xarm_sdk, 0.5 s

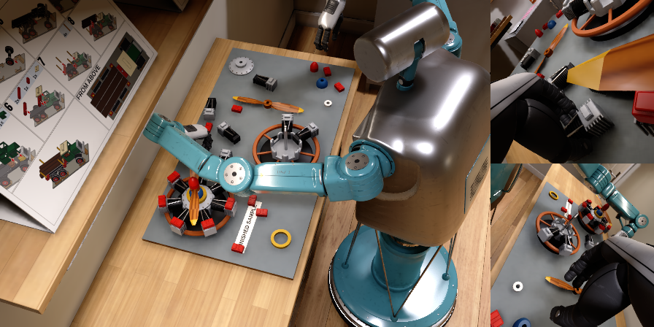R 420 -197 215, -1 1 -100, 7 100 1, 38, tips 15 20 124, 21 73 126, 4 74 126. L 613 245 36, 0 0 -100, 20 98 0, 29, tips 15 -25 124, 21 -69 125, 4 -69 125. Base. Camera -181 997 1427, 38 -46 -81, -83 -56 -7
right.set_servo_cartesian([419.9, -197.4, 215.3, 179.6, -0.4, 176.2])
right.set_gripper_position(341)
right.move_thumb(14.7, 19.8, 124.5)
right.move_index(20.8, 73.1, 125.7)
right.move_middle(4.4, 73.5, 125.5)
left.set_servo_cartesian([612.6, 244.8, 35.7, 179.8, -0.1, 168.6])
left.set_gripper_position(252)
left.move_thumb(15.3, -25.0, 124.4)
left.move_index(21.1, -68.5, 125.4)
left.move_middle(4.2, -68.5, 125.4)
base.move(0.0, 0.0, 0.0)

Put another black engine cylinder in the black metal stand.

right.move_thumb(14.8, 19.7, 124.5)
right.move_index(20.8, 72.5, 125.6)
right.move_middle(3.9, 73.2, 125.5)
left.set_servo_cartesian([608.8, 243.1, 56.5, 179.8, -0.1, 168.6])
left.set_gripper_position(104)
left.move_thumb(16.3, -45.2, 118.3)
left.move_index(20.3, -54.4, 121.3)
left.move_middle(4.2, -60.8, 122.2)
